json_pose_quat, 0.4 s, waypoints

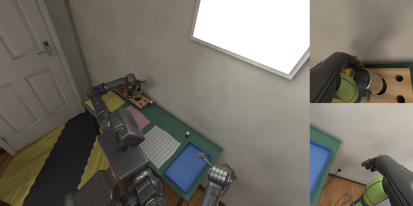R 337 -370 255, 0 0 -100, 100 0 0, 96, tips 15 -12 123, 21 106 124, 4 106 125, -13 107 122, -28 104 102. L 388 495 130, 0 0 -100, -69 -72 0, 47, tips 15 -15 124, 24 -78 125, 6 -77 125, -10 -42 56, -22 -42 51. Base. Camera -120 -431 1076, 42 55 -72, 83 -56 5
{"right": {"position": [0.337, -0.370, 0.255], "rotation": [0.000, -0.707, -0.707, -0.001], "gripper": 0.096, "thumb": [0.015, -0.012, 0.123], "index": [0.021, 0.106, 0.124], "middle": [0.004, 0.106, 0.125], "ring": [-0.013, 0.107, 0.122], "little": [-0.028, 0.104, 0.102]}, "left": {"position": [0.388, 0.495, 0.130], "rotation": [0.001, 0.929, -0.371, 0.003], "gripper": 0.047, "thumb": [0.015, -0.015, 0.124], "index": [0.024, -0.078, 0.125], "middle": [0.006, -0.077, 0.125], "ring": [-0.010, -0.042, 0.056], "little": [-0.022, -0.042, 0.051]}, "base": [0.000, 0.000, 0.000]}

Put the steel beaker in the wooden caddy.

{"right": {"rotation": [0.001, -0.707, -0.707, 0.000]}, "left": {"position": [0.387, 0.497, 0.108], "rotation": [0.000, 0.929, -0.371, 0.003], "gripper": 0.032, "thumb": [0.016, -0.029, 0.122], "index": [0.023, -0.070, 0.124], "middle": [0.006, -0.070, 0.124], "ring": [-0.010, -0.042, 0.057], "little": [-0.021, -0.041, 0.051]}}
